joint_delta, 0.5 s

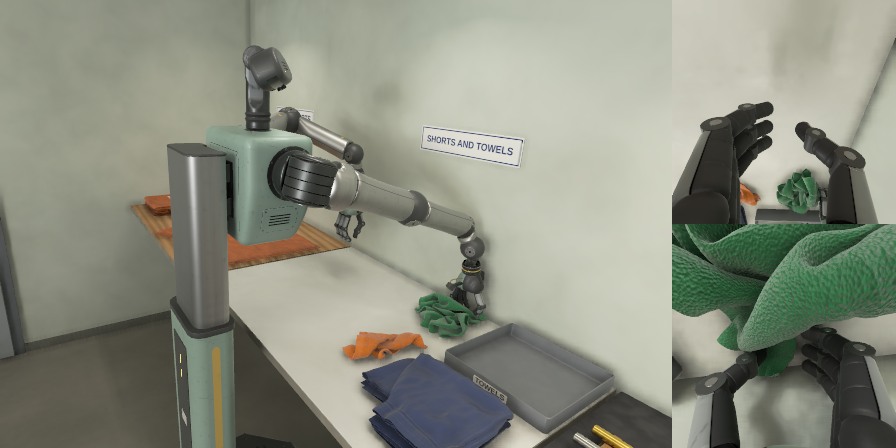R joints 76 2 -126 15 -57 25 32, 724 -231 22, 12 -1 -99, 8 100 0, 40, tips 0 -29 145, 23 27 146, 0 28 147, -23 28 147. L joints 108 35 -119 104 -68 9 -23, 524 198 192, 1 1 -100, 100 0 1, 25, tips 0 23 145, 23 -21 146, 0 -20 147, -23 -21 147. Torso joints 806. Base. Camera -425 -1058 722, 55 78 -30, 83 -56 5

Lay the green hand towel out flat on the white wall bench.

R496494475497514517519471t500519495i500491499m500488498r500488498 L500499500499500501500501t500500500i500500500m500500500r500499500 B500500500
